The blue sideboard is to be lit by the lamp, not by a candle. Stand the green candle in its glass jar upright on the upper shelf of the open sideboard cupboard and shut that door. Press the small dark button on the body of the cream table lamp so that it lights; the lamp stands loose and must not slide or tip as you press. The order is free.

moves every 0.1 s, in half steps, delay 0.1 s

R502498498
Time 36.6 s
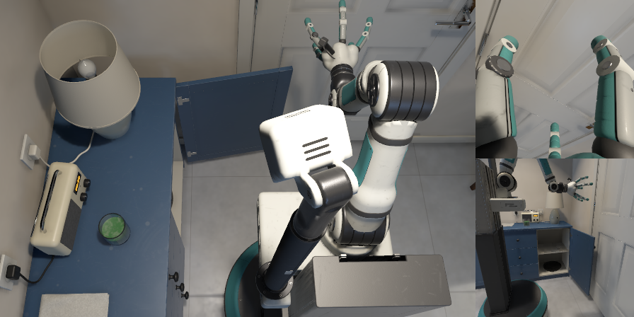C566 R581761467501507600597525497158t500410647i585472647m553573647r447573647l415472647e579667356

R502502498
R503514496e500516500
R503530496e500532498
R502542498e500542502
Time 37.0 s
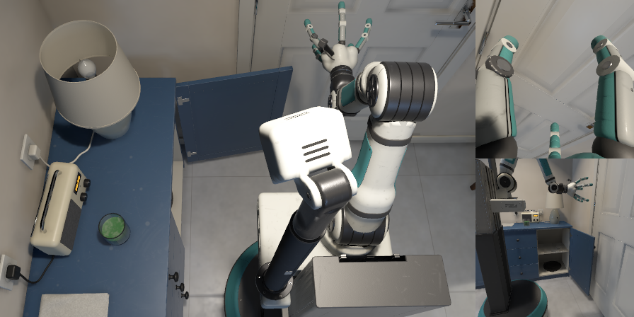C566 R581765467502507600597525497158t500410647i585472647m553573647r447573647l415472647e579670357

R502550498e500546512
R500546498e499544508
R500540498e500542502
R502536498e500540498
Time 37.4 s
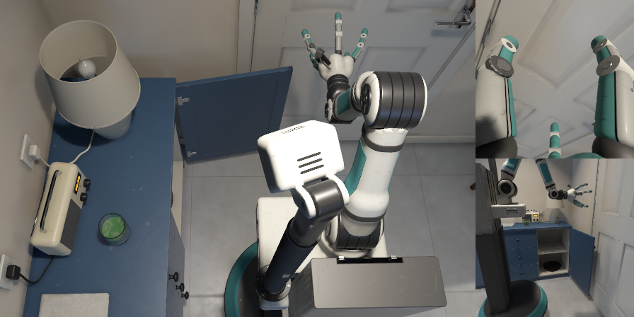C566 R581775467502507600597525497158t500410647i585472647m553573647r447573647l415472647e579680358

R502538498e500540498
R502536498e500540498
R503536496e500540498
R503536496e500540498
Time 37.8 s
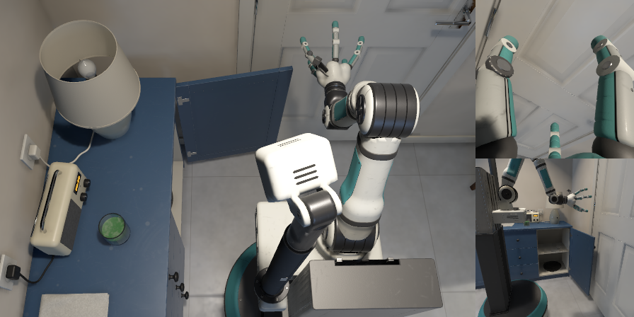C566 R581784467502507600597525497158t500410647i585472647m553573647r447573647l415472647e579689358

R502530498e499536492
R502516498e500526486
hold
hold
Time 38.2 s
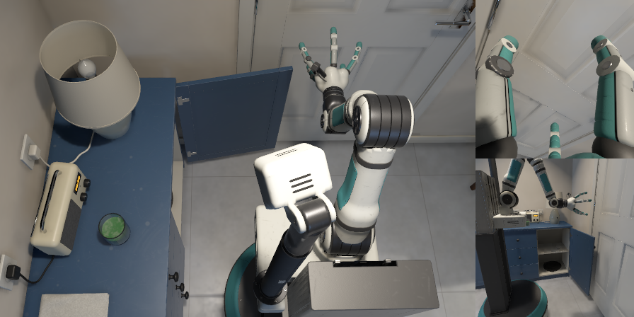C566 R581788467502507600597525497158t500410647i585472647m553573647r447573647l415472647e579695356

hold
hold
R500500498
R488498498502496500500t500503500i497501500m498497500r502497500l503501500
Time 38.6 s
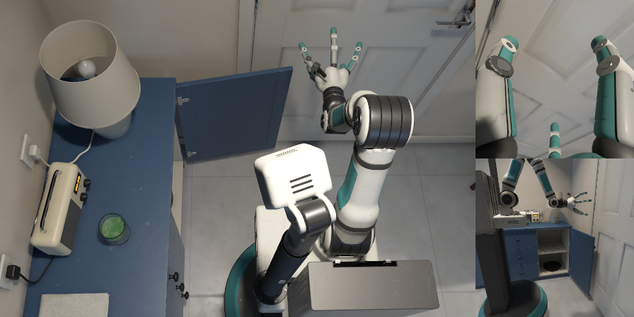C566 R581788467502507600597525497158t500410647i585472647m553573647r447573647l415472647e579694356

R466494501502488500500t500507500i493502500m496494500r504494500l507502500
R439490506502480500500t500510500i491503500m495492500r505492500l509503500
R416486507504474499500t500510500i491503500m494492500r506492500l509503500
R402484505506468499500t500509500i491503500m494492500r506492500l509503500
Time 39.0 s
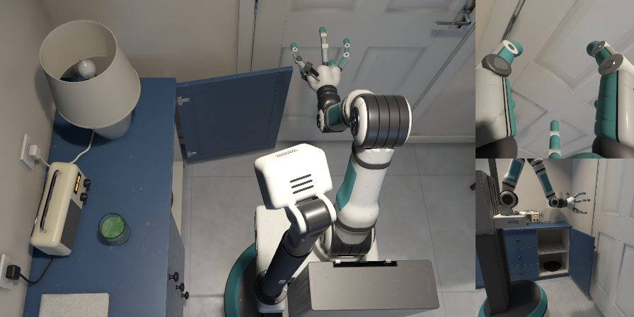C566 R568786469488505599597524510142t500421647i576475647m547564647r453564647l424475647e578695357

R399484503506466499500t500506500i490503500m494492500r506492500l510503500
R399486499504466499500t500505500i490503500m494491500r506491500l510503500
R398486494504466501500t500505500i496501500m498497500r502497500l504501500
R399488488504466499500t500507500i496501500m498497500r502497500l504501500
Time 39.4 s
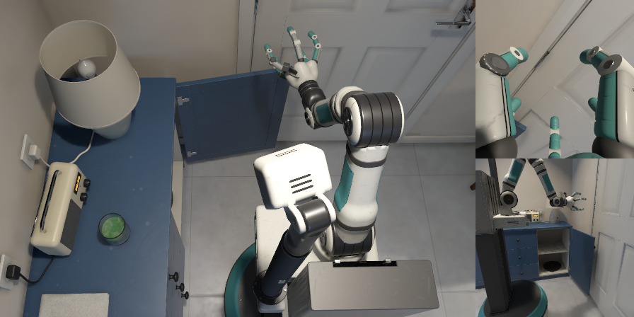C566 R544784469464502593591523535122t500429647i565479647m540555647r460555647l435479647e574695358

R401490483504468499500t500501500i496502500m497497500r503497500l504502500
R402490477504466499500t500511500i478508498m486481498r514481498l522508498
R401490471504466499500t500499500i499500500m499499500r501499500l501500500
R404492467502466498500t500501500i504499500l496499500
